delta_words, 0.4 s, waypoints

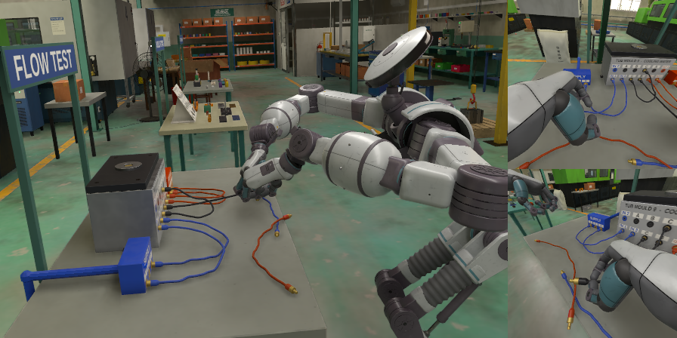R 8 562 1621, 33 83 -44, -81 1 -59, 0, tips 25 46 134, 28 65 135, 9 56 79. L -17 471 1312, -14 83 54, 96 -1 27, 9, tips 24 -37 133, 26 -80 135, 8 -54 93. Base. Camera 667, -1 28 96, 100 5 0

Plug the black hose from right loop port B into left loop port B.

R right 1 down 42 tipaway 0t501515491i504484490m500500500 L right 1 open 1t500500500i500500500m500500500 B500500500
